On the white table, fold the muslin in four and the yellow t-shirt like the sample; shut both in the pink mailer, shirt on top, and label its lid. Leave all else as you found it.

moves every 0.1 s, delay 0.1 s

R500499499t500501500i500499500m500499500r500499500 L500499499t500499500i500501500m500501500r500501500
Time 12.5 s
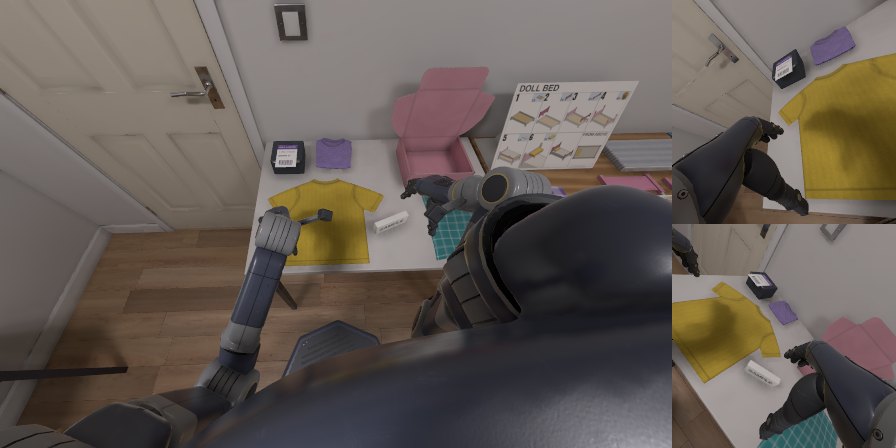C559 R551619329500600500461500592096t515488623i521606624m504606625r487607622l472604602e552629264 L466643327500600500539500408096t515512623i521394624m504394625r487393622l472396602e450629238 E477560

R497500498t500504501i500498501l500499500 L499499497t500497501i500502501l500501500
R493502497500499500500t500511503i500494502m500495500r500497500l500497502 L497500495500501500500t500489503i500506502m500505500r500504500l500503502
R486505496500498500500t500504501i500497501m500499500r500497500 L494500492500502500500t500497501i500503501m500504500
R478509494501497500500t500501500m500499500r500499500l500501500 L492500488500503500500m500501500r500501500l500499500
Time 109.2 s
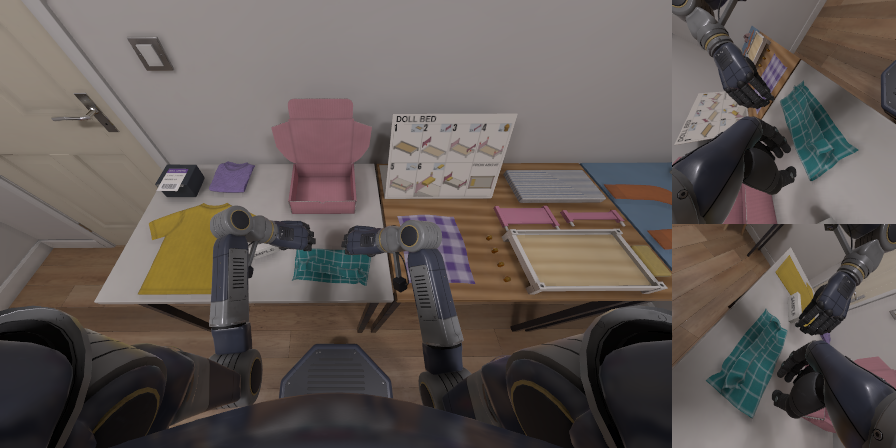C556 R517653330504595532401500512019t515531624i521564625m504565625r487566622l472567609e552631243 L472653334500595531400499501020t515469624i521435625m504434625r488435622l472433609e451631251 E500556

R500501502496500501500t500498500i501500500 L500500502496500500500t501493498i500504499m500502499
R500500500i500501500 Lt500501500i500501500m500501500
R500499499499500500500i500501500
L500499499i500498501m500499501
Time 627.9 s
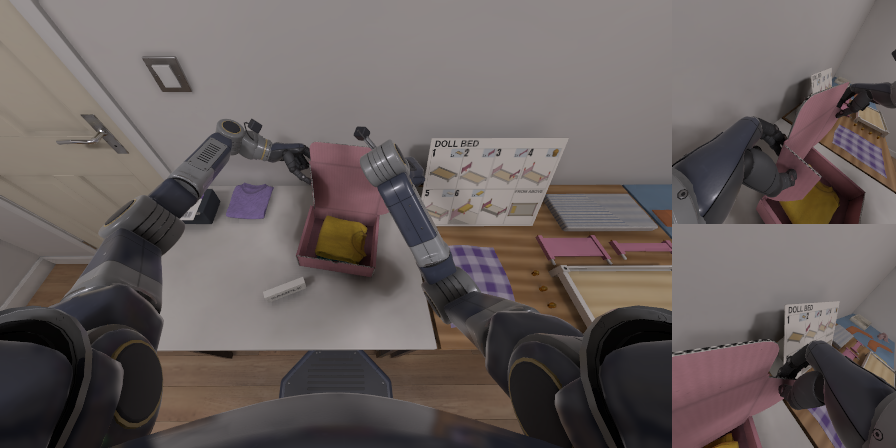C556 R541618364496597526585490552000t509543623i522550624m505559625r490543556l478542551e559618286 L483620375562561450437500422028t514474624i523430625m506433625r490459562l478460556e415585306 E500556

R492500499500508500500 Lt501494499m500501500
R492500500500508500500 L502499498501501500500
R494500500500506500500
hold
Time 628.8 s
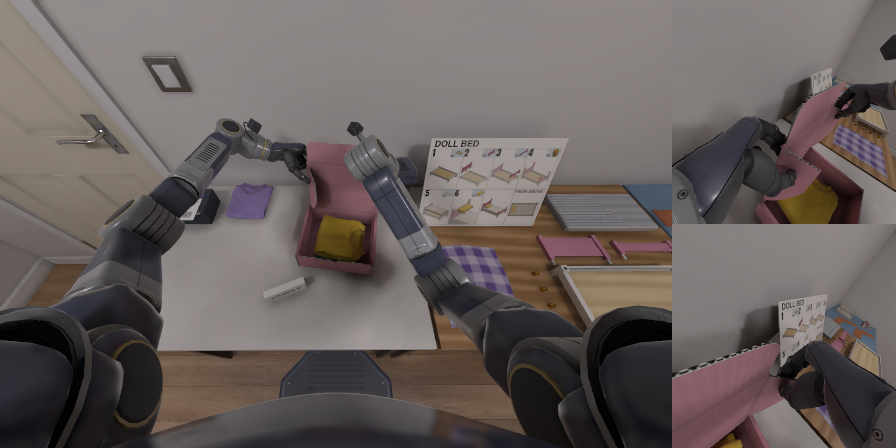C556 R538618365500597526591490541000t509544623i522551624m505558625r490543556l478542551e555615290 L483620375561562450437500422026t514474624i523432625m506434625r490459562l478460556e415585306 E500556

R491500500500509500500 Lt501493499
R490500500500510500500e479495506 Lt501491498i500503500m500502499
R490500501500511500500e467498500 Lt502490498r500500499
R490500500500511501500e462498497 Lt502489497i500504499m500503499l501500499
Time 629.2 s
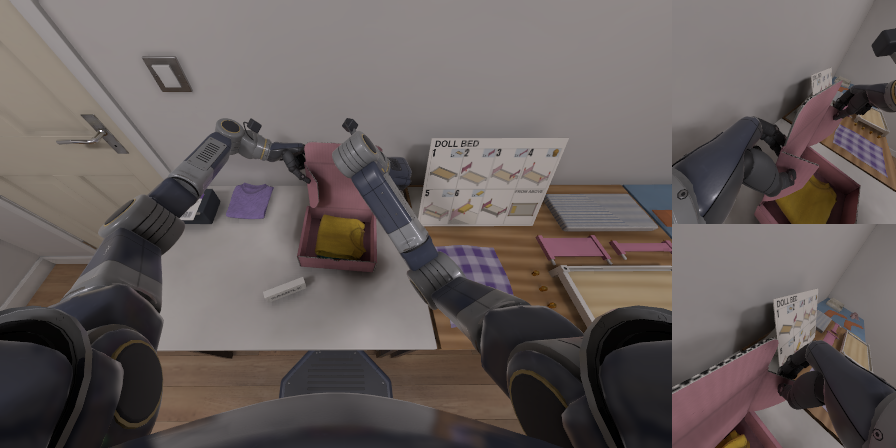C556 R536618365503596527595489529000t511544623i523553625m505557624r490543556l478542551e550614292 L483620375561561450437500422025t514473624i523432624m506434624r490459562l478460556e415585306 E500556

R491500500500511500500i498486494m500481488e464496497 Lt501488497i500505499
R492500500500510500500e469494498 Lt501487497i500506499m500502500r500500499e501497502
R493500500500509500500e473493499
R494500500500508500500t511526486i495483492e478492499 L503499497t500486496i500508498m500503499r500500499l500500499
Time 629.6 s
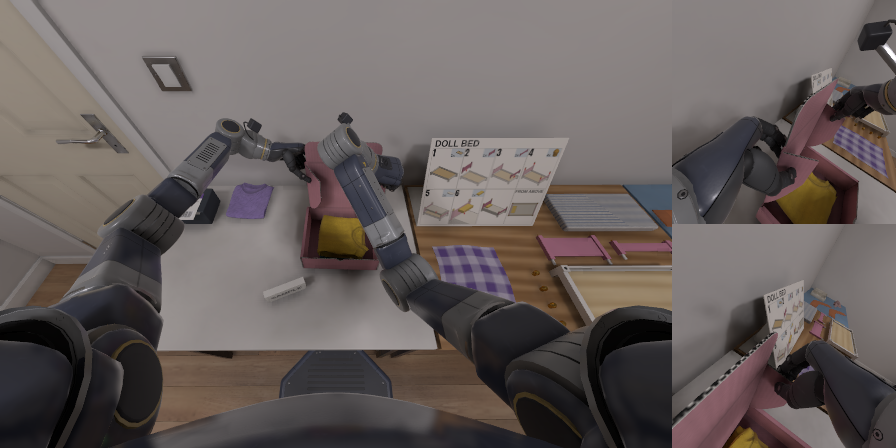C556 R532618365507596525599490513000t517543624i525555625m505554623r490543556l478542551e536612291 L483620375562561451437500422022t515471624i523432625m506437623r490459561l479460555e415585306 E500556

R495500499500507500500e482493500 Lt500486496i500509498m500503499r500500499
R497500499i493482492m499486491e487495499 Lt500485495i500510498m500503499r500499498
R498500499e492497499 Lt500484495m500503499l500499499
Rt507526486e496498500 Lt500484495i499510498m500503499r500499498l500499498
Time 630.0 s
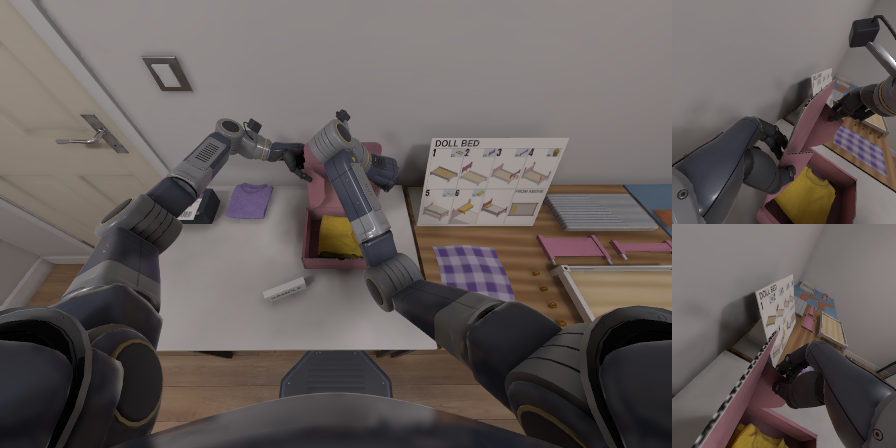C556 R531618365509597524599489504000t520542624i525555625m506553622r490543556l478542551e528610290 L483620375562561451437500422015t515467623i523434624m506440623r490459560l479460554e415584306 E500556

R500499499t505526487i501486494m497486491 Li499509498r499499498
Lt499492498i499507499m500500501r499499498l500499498
Rt504527487 Lt499498499i500504499m500497501r500499498
Rt502526487i496485493m498487492 Lt499501500i500503500m500496502
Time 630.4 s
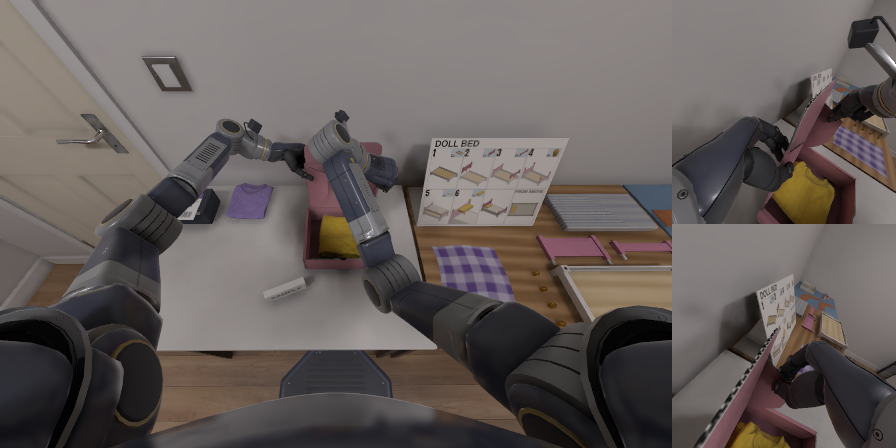C556 R530618365509597524599489504000t522542624i524554625m507552622r490543556l478542551e527610289 L483620375562561451437501422009t515463623i523436625m506443622r490457557l478459552e415585306 E500556

Lt499502500i500501500m500496502
Rt500527487m499489493 Lt498501500m500497501r500501501l501501501
Rm500490494 Lt498500500i501500500m500497501r500501502l501501502
Rt501526487m502492495 Lt499499500r500501503
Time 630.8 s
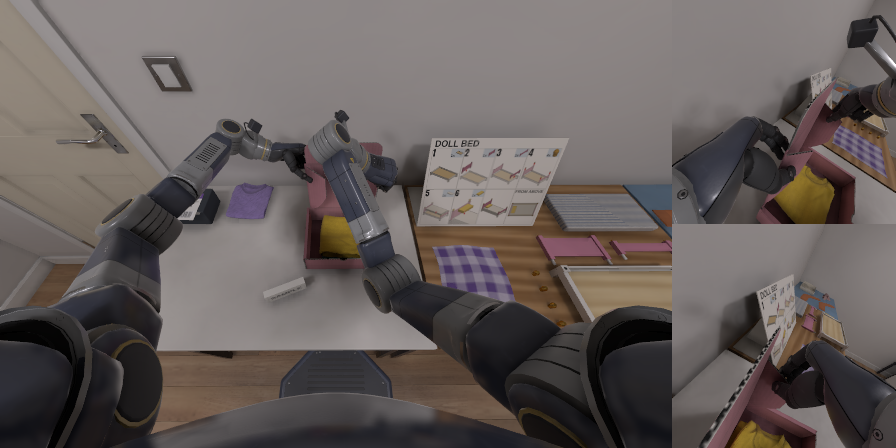C556 R530618365509597524599489504000t521542624i521555625m503551621r490543556l478542551e527610289 L483620374562561450437501422018t515470624i523435625m506438624r490457557l478458552e415585306 E500556

Lr500501503l500501503
Rt500526487 Lt499497499r500501503
Rt498526487m499490494 Lt499496499
L501500498500500500500t499494499
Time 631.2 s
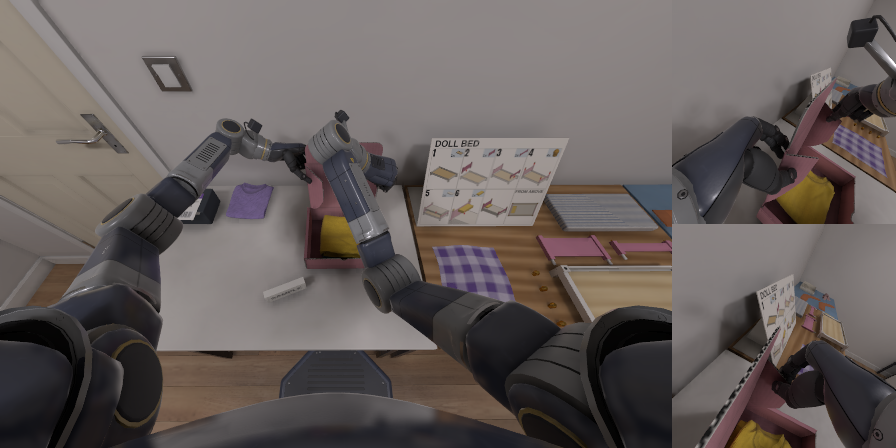C556 R530618365509597524599489504000t521542624i521555625m507552622r490543556l478542551e527610289 L483620374561561450437500423022t515472625i524433625m506436625r490459561l478460555e415584306 E500556

Lt499492498i499503499m500501499r500500499
Rt496526487m497489494 Lt499491498i499504499m500502499r500499498l501499498
R501499499501501500500 L502499498t499492498
R502499498502501500500e497501497 L502499497502500500500t499492498i500505499r500499498l500499498
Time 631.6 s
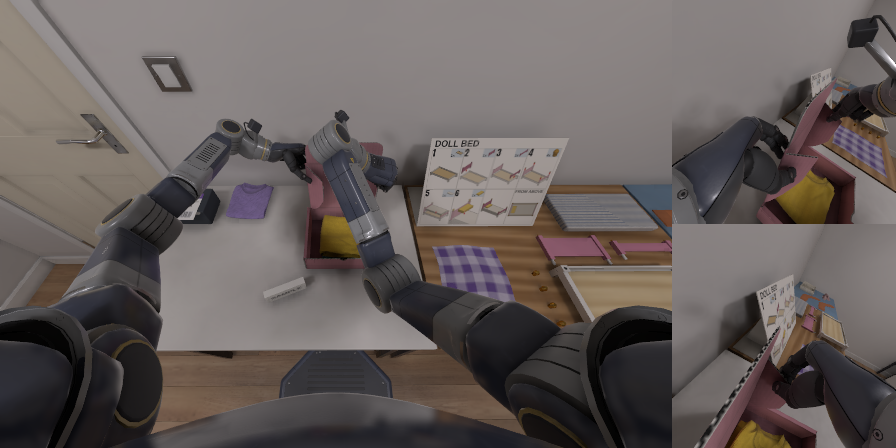C556 R530618365509596525599489504000t520542624i521555625m505551622r490543556l478542551e527610289 L483620374561561450437500422020t515470624i524433625m506438624r490458560l479459554e415584306 E500556

R502500496504500500500t496526487m501491495e496504493 L502499495504500500500r499499497l500499498
R501501494505500500500e497507490 L502499493506500500500
R500502492507500500500e499509487 L502499492508501500500t499494498
R501503492508500500500t495526487e500510485 L503500491509501500500
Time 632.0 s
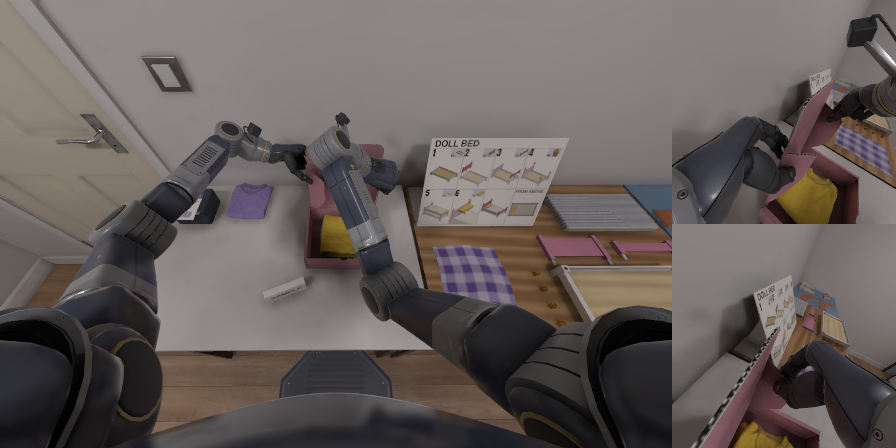C556 R530618364510595530599489503000t519542624i521555625m506552622r490543556l478542551e526612286 L484620373562564455437505422019t515469624i524433625m506438624r490457557l478458552e412586303 E500556

R501505491509500500500e500511482 L504500491510500500500i500504499
R501506491510500500500e502513481 L504501490511500500500
R501508491510500500500t493526487 L504502489511501500500t499493498i500504499
R502510491510500501500 L505503489511501500500t499492498m500501500
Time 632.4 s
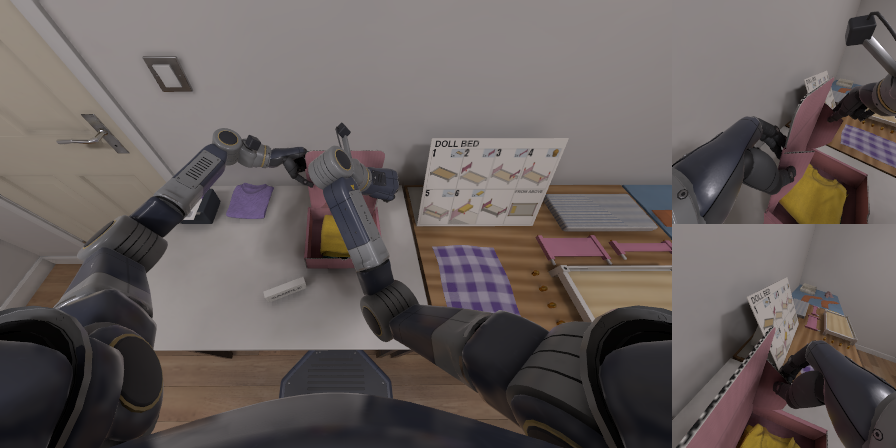C556 R531620361510590543599488501000t519542624i521555625m507552622r490543556l478542551e527617279 L484620371562571465437518424018t515469624i524434625m506438624r490457557l478458552e408590299 E500556

R503511492510500501500 L505504490512501500500t499492498i500505499r500500499l500500499
R503513493510500500500 L505505491512501500500
R504515494510500500500t492526487m499491496 L506507491511501500500i500503500
R503515494510500500500 L505508491511500501500t498495499
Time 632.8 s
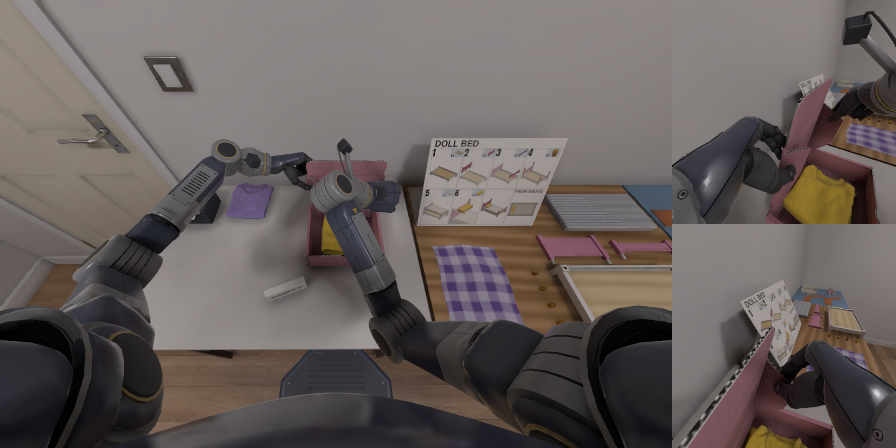C556 R532623358510582557599489499000t518542624i521555625m507552622r490543556l478542551e531623271 L485622368562575478437531429016t516468624i524435625m506439624r490458556l478458551e405595293 E500556

R502515494510500500500 L504508491511500501500t498496499i500502500m500499500e497511486
R502515494510500500500t491525486i500484493 L504508492512501500500t497498499e499512486
R502514495509499500500 L504508492511501500500t498499500i500501500m500498501r500500501l501500501
R502513495509499500500t490525487i499485494 L504508492510500500500r500500502l501501502
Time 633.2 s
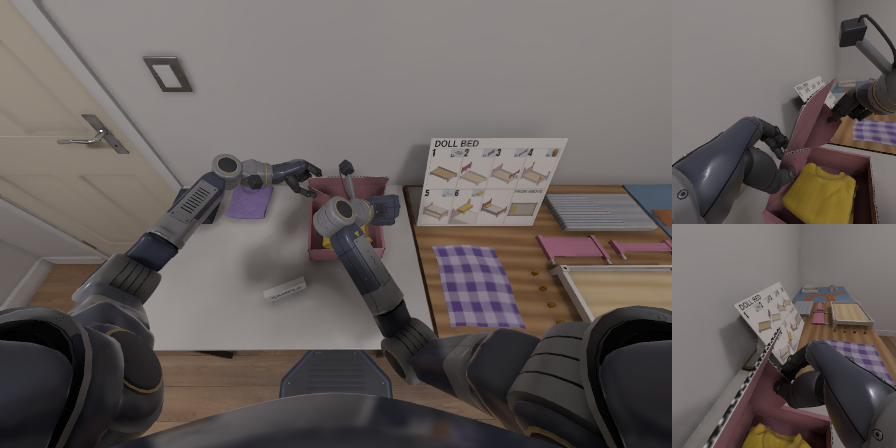C556 R533628356510572569599489497000t518543624i524555626m507553623r490543556l478542551e537627262 L486625364562578491437543435017t515469624i524435625m506438624r490458556l478458551e403601286 E500556

R500510496507499500500i497488495 L504507494508501500500r500501503
R500507497505500500500 L503505496506501501500t499497499m500499500l500501502
R500505499503500500500 L502504497t500497499i500499500r500501502l500501502
L502502498501500500500m500499500r500500502l501501502
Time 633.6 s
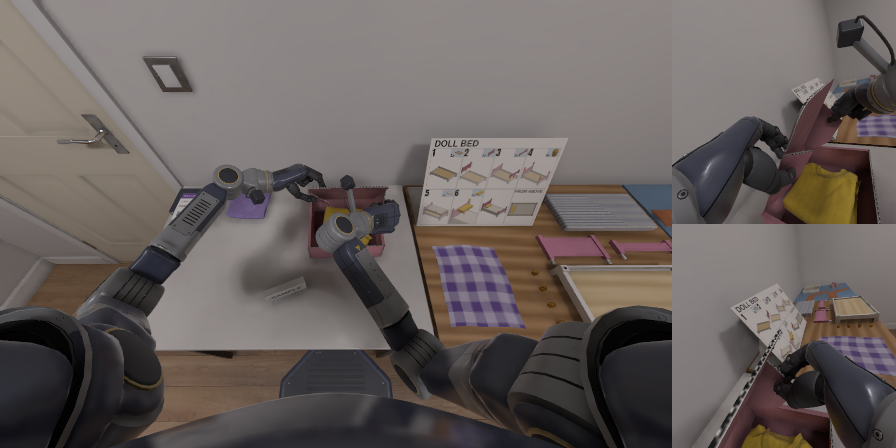C556 R533631355510565575599489496000t517542624i525555626m507553623r490543556l478542551e541629257 L487627363562579499437549440021t514471624i524435625m506437625r490459559l478459553e404606281 E500556

Lt500496499i500501500r500500502l501501502
L502501499t501492498i500503499m500502499r500500501l501500501
Lt501488497i500505499m500503499r500499498l500499498
R499504500500499500500 L503502500501500500500t501488497m500503499
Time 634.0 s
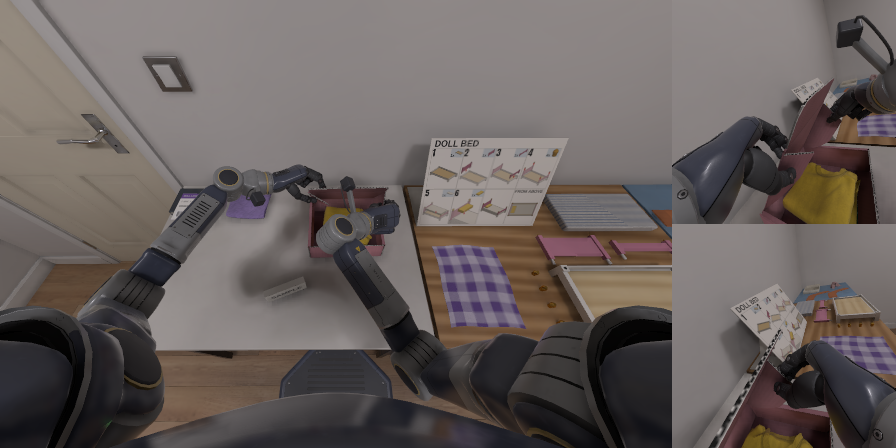C556 R533631355510564576599489496000t517543624i525556626m507554623r490543556l478542551e542629257 L487627363562578500437550440021t514471624i524434625m506437624r490459561l479460555e404606280 E500556

R500506500501499500500t490525487 L504504500503500500500i500506498m500502499r500499497
R501509501504499500500 L505506500505501500500t500492498i499505499m500501500r500499497l500499498
R502510502506499500500 L505507500506501501500t501494498i499503499
R502511503507499500500 L505508501508500501500t501495499m500499501l500499498
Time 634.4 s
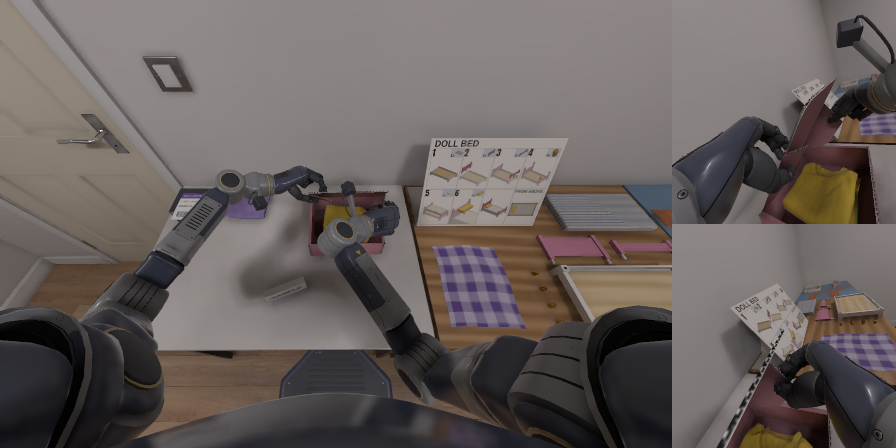C556 R534633355510561579599489496000t517543624i525556626m507554623r490543556l478542551e543630255 L488629363562578504437553443015t514468623i523436625m506440624r490457557l478459552e406608279 E500556

R503512504508499500500 L506509501509500500500t501496499i500502500
R503513504508500500500 L506510502509500500500
R503514504508500500500 L506510502509501501500t500496499m500499500l501500501
R503513505507499500500 L505510502508501501500t500497500i500501500r500501501l501501501
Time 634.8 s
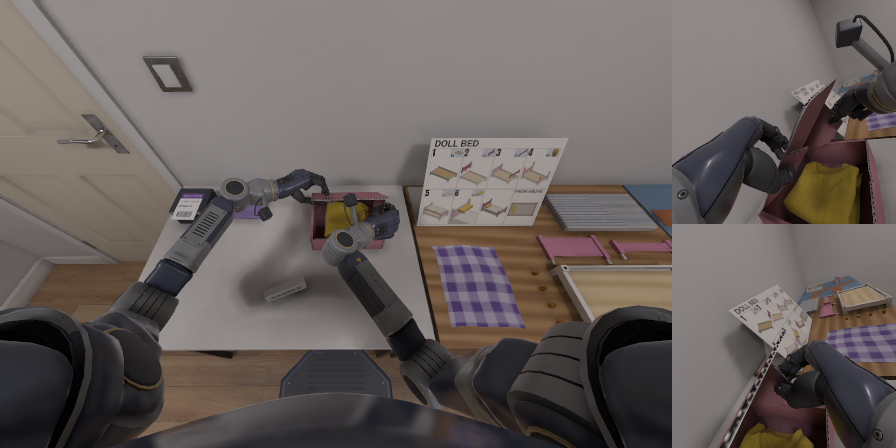C556 R535638357510551585599490495000t517543624i525556626m507554623r490543556l478542551e545630253 L489632365562577515437560450016t514468624i523436625m506439624r490457556l478458551e409612277 E500556

R502511504506499500500 L505509501507500500500t500498500m500498500r500501502l501501502
R501509503505500500500 L504507501506500500500t500498500i501500500r500501503l500501502e505504498
R501507502504500500500 L504506500505500500500l500501502
R500505502503499499500 L503504500503501500500t500498499r500501502l500501502
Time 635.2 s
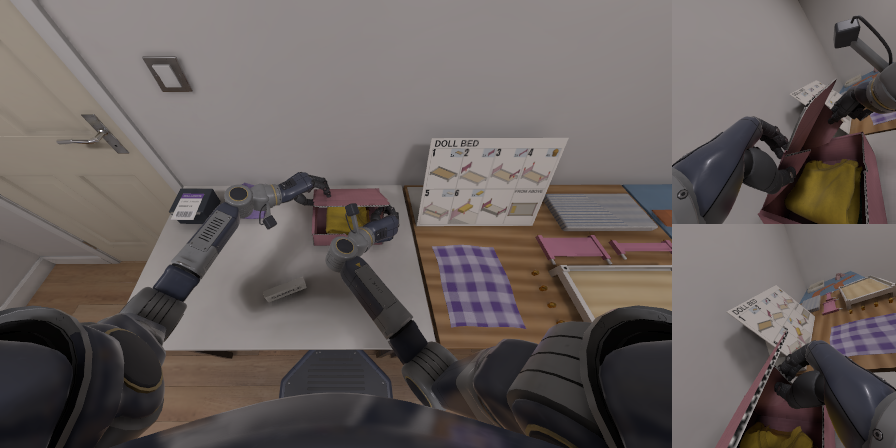C556 R536641359510543590599490494000t516543624i525556626m507554623r490543556l478542551e546631251 L490635366562575522437565457020t514470624i523435625m506437624r490458559l478459553e412615275 E500556

R500503501 L503503500502501500500r500501502l501501502
Lt500496499
Lt500492499i500502500m500501500
Lt501488497i499504499m500503499r500499498l500499499
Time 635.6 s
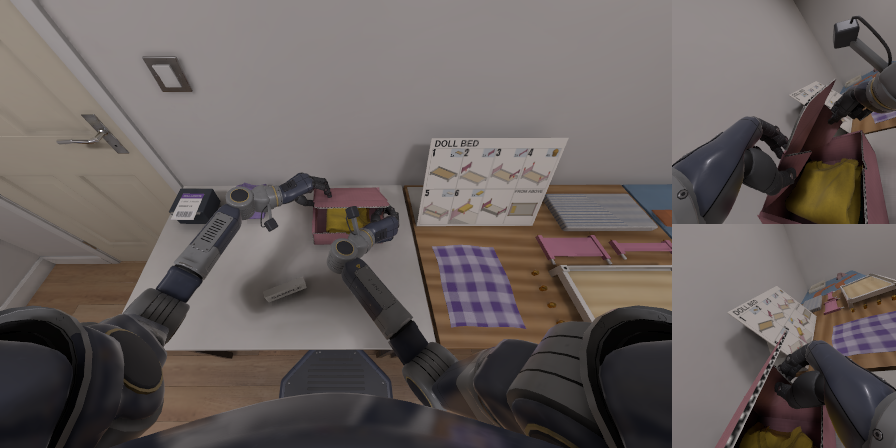C556 R537642360510541591599489494000t516543624i525556626m508554623r490543556l478542551e547631251 L490636367562574524437566459021t514472624i524435625m506437624r490459561l479461555e413616274 E500556

Ll500499498
Lt501493498m500501500r500500497
Lt501496500i500503500m500499501r499499498l500499498
hold
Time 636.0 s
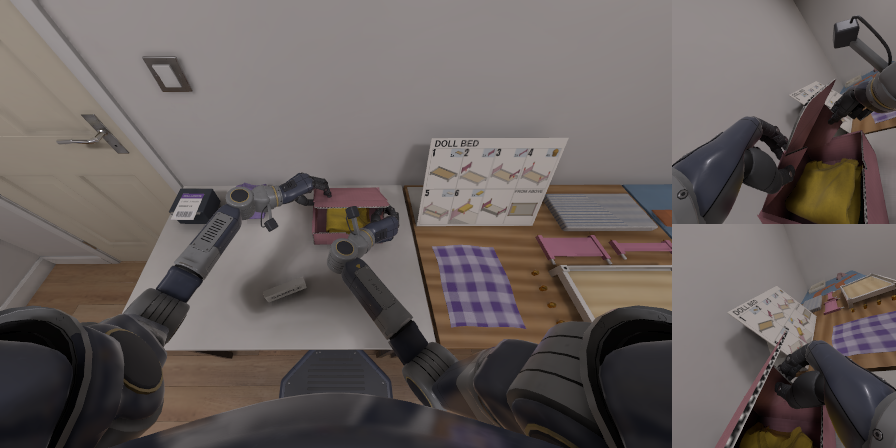C556 R537642360510541590599490494000t515543624i525556626m508554623r490543556l478542551e547631251 L490636367562574524437566459016t514468624i523435625m506439624r490459559l479460553e413616274 E500556

R499501500500500500500t495513495i498494498m499494498 Lt500497500i500502500
Rt501500500i500499500m500499500 Lt500497499i500501499m500499500r500500501l500500501
Rt500499500i500502500m500501500 Lt500498499m500498500r500501502l501501502
Rt500497500i500503500m500502500 Lt500498499r500501503l501501503
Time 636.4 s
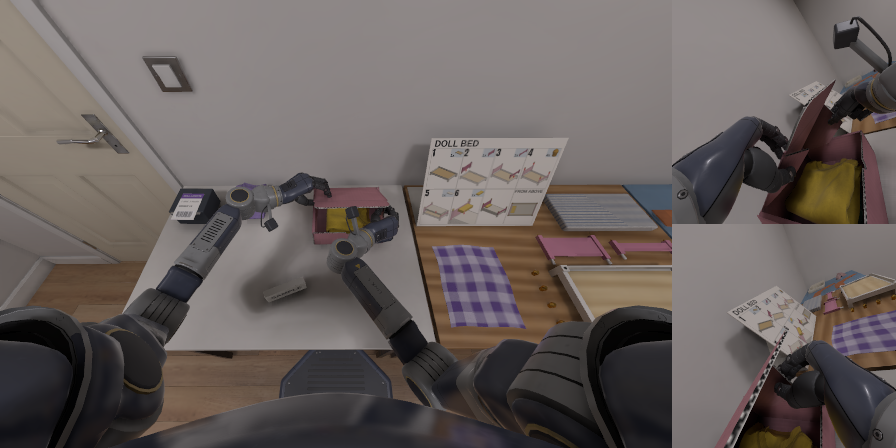C556 R537642360510541591599490494000t516541624i525557626m508555624r490543556l478542551e547631251 L490636367562574524437566459019t514470625i523435625m506438624r490458558l478459553e413616274 E500556

Rt499497499i500503499m500503499 Lt500498499i500501500r500501503
Rt499493500i500505500m500506500r500499502l500499501 Lt500496499l500501502
Rt499493500i499504499m500507500r500500504l501497503 Lt500493498i500503500m500502500
Rt499494501m499506501r500499504l500499504 Lt501490498r500499498l500499498
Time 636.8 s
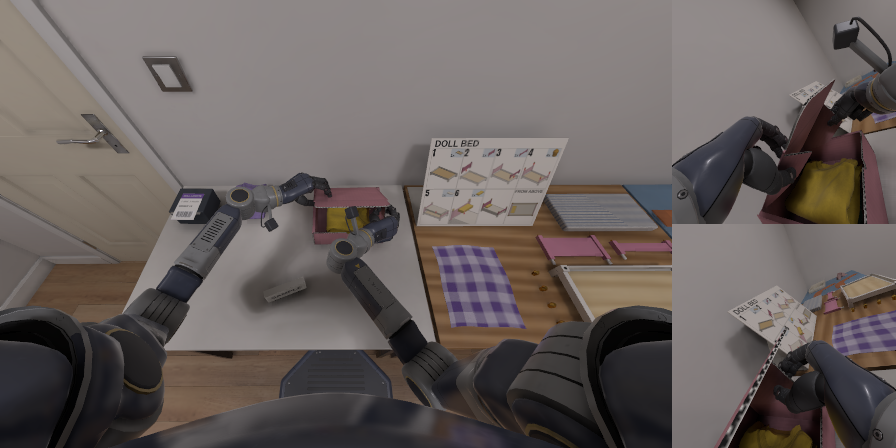C556 R536643360510541590599489494011t515536624i525562626m508562624r490543557l478541551e547631251 L491636367562574524437566459021t514471624i523434625m506436624r490459562l479461556e413616274 E500556

Rm498503501l500499503 Li500505499m500502499l501499498
Ri499499500m499499501r500497504l500499506 Lt500493499i500505499r500499497l501499498
Rt500499500m499497500r500498504 Lt499497499i500504499l500499498
Rm500497500r500499505 Lt499499499i500503499m500499501l500500499
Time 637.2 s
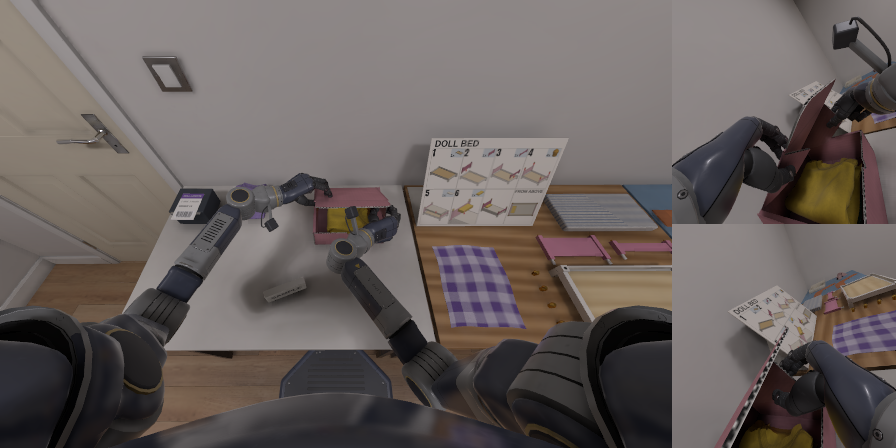C556 R536643360510541590599489494018t515532624i524564625m506565625r490540562l478539557e547631251 L491636366563574524437566459017t515468624i524434626m506439624r490458559l479459554e413616274 E500556

R501499498i499498500r500500502 Lm500498501r500500501l500500501
R501499496r500500502 Lt499499500i500502500r500501502l501501502
R500498492i500498500 Lt500496499i500503499r500501502
R500496488 Lt500493499i500504500m500501500
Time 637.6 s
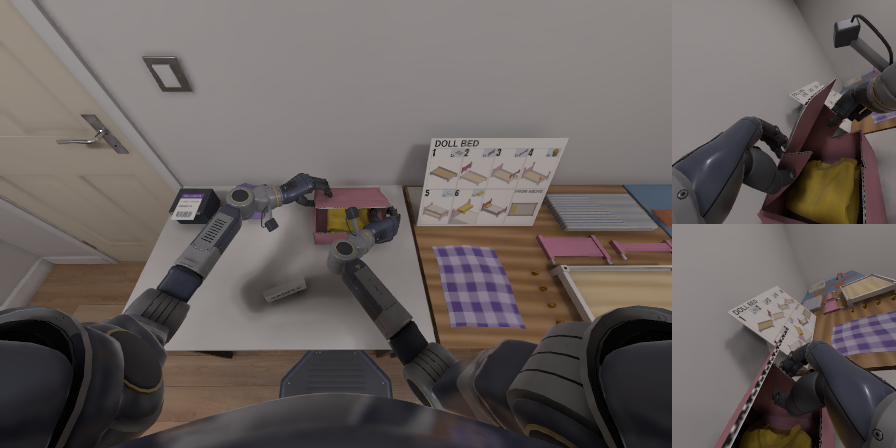C556 R536642359510541590599489494017t515531624i523563626m506563626r490540566l478539559e547631251 L491636366562574524437566459021t515471624i524433625m506437625r490459560l479460555e413616274 E500556

R500494484 Lr500500499l500500499
R499492481
R499491478500499501500 Lt499496499i499504499
R499490476498498501500i500498499 Lt499497499m500499500
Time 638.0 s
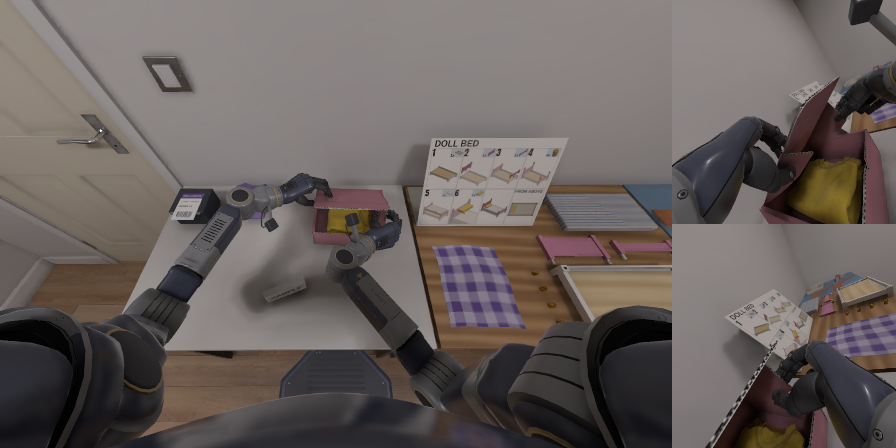C556 R536640352509542590599490494017t515531624i523563626m506563626r490540566l478539559e550631247 L491636366562574524437566459019t515470625i524433626m506438624r490459560l478460554e413616274 E500556

R499490475496496502500 Lt500498499i499503499r500500501l500500501
R498489474495495503500i501500500 Lm500498500r500500502
R497488474495494503500i500501500 Lt500498499i500502499l501500502
R495488477494493503500 Lt500497499r500500502l501500502
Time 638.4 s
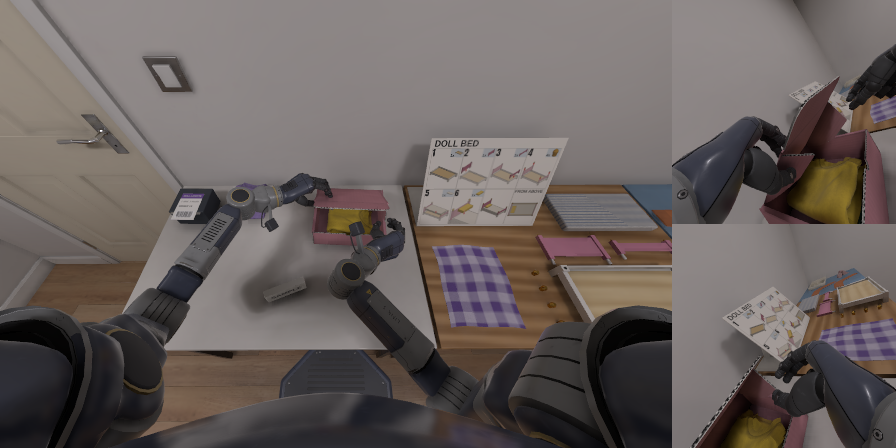C556 R534635341502547588600493502016t515531624i524561625m506562625r490540566l478539559e556631241 L491636366562574524437566459022t514472624i524433626m506436624r490459561l478460555e413616275 E500556

R495488484494493504500i500501500 Lt500494499i500504499m500501500
R494487491494494504500 Lr500500499l500500499
R494487495494494503500 Lt501492499m500502500
R493486498494493504500 Lt501492498i499506499r500500497l500499498
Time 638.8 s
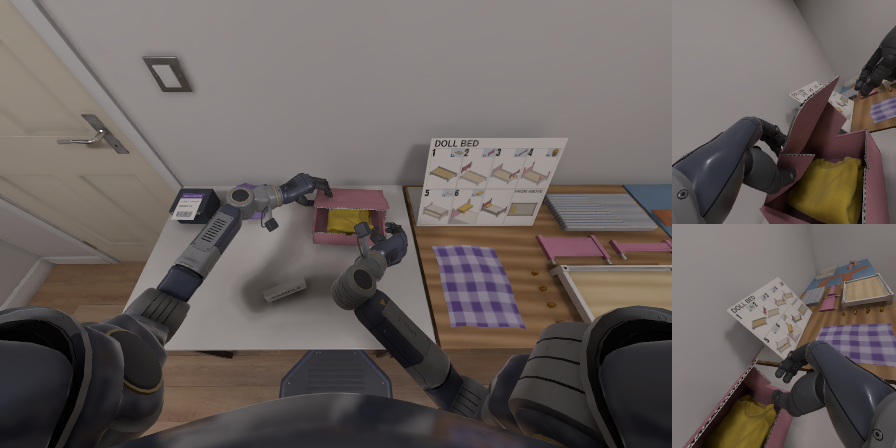C556 R531630335490555583599499512016t515531624i524562625m506562625r490540566l478539559e560630237 L491636367562574524437566459021t514471624i524433625m506437624r490459562l479460556e413616275 E500556

R492486499494493504500 Ll500499498
R492485499494493504500 Lt500494498i499505499r500499498
R491485499494493504500 Lt500496499
R490485499494493503500 Lt500497499i500504499m500499500
